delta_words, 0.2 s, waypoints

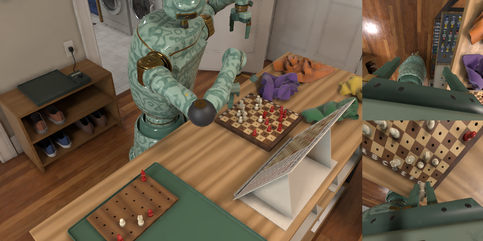R 184 767 1029, -1 100 0, 3 0 -100, 16. L 295 684 1559, 0 100 0, 56 -1 -83, 110. Base. Camera 1630, -2 64 77, 100 3 0

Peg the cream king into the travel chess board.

R right 1 down 7 near 4 close 16 L right 0
